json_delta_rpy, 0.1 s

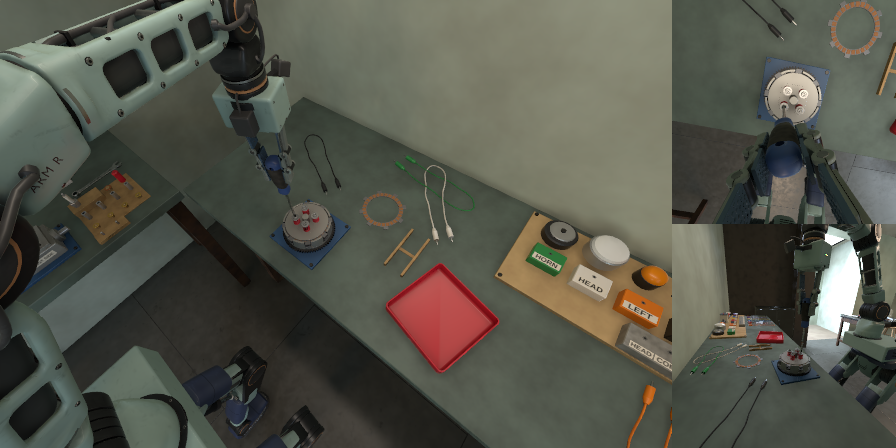R 517 131 252, -2 -1 -100, 47 -88 0, 31. Base. Camera 316 -253 689, 35 41 -84, 66 -75 -9

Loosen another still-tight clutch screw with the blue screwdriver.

{"arm": {"position": {"x": 0.7, "y": -0.6, "z": 0.0}, "rotation": {"roll": 0.2, "pitch": 0.0, "yaw": 12.6}, "grip": 0.01}}
